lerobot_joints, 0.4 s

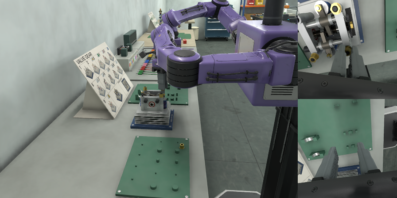R joints 150 65 38 124 -39 -99 -10, 406 -278 174, 0 -1 -100, -100 4 0, 40. L joints 89 13 97 95 -50 -120 -83, 435 -44 135, 0 0 -100, -44 -90 0, 12. Torso joints 700. Base. Camera 379 941 496, 11 -91 -39, -99 -11 -3
{"right_j1.pos": 150.3, "right_j2.pos": 64.9, "right_j3.pos": 37.7, "right_j4.pos": 124.3, "right_j5.pos": -38.7, "right_j6.pos": -99.3, "right_j7.pos": -10.2, "right_grip.pos": 43, "left_j1.pos": 88.8, "left_j2.pos": 12.7, "left_j3.pos": 96.9, "left_j4.pos": 94.8, "left_j5.pos": -49.9, "left_j6.pos": -119.6, "left_j7.pos": -83.4, "left_grip.pos": 13, "t1.pos": 699.8, "forward.pos": 0.0, "left.pos": 0.0, "turn_left.pos": 0.0}

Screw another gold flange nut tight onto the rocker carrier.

{"right_j1.pos": 150.4, "right_j2.pos": 64.8, "right_j3.pos": 37.8, "right_j4.pos": 124.4, "right_j5.pos": -38.6, "right_j6.pos": -99.4, "right_j7.pos": -10.1, "right_grip.pos": 43, "left_j1.pos": 78.4, "left_j2.pos": 10.8, "left_j3.pos": 107.4, "left_j4.pos": 95.1, "left_j5.pos": -50.6, "left_j6.pos": -134.5, "left_j7.pos": -136.9, "left_grip.pos": 8, "t1.pos": 699.4, "forward.pos": 0.0, "left.pos": 0.0, "turn_left.pos": 0.0}
